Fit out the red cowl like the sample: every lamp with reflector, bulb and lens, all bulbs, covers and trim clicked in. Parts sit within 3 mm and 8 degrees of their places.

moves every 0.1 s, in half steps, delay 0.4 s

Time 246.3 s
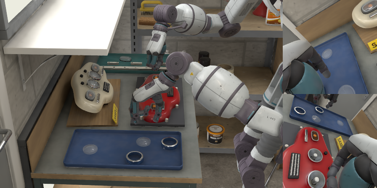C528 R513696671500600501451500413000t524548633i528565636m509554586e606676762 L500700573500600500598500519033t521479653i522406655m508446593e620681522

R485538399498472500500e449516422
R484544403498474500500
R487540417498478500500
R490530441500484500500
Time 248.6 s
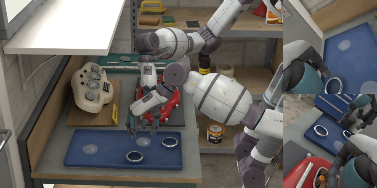C528 R505711624499600501494501400000t524548633i528565636m509554586e578683729 L497703558500600499596500528033t521479653i522406655m508446593e624679519

R500526500
R502536500t501505498i501496498
R502544502t502512495i502490495
R502548502t504519492i503484492m500500498
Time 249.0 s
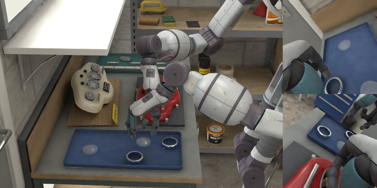C528 R508714623500600500494500400000t524548633i528565636m509554586e580684729 L497703558500600499596500528033t521479653i522406655m508446593e624679519

R502550502i503483492m500500496
Ri503485493
R502550502i503485493m500500497
Ri503484493m500501497
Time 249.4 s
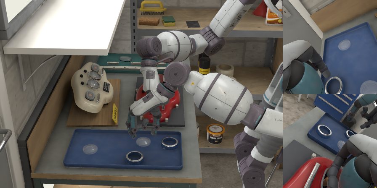C528 R508716622500600499494499400000t523548630i529563632m509554586e581684728 L498703558500600499596500528033t521479653i522406655m508446593e624679519

hold
R502548502m500501498
R502536502
R502522502
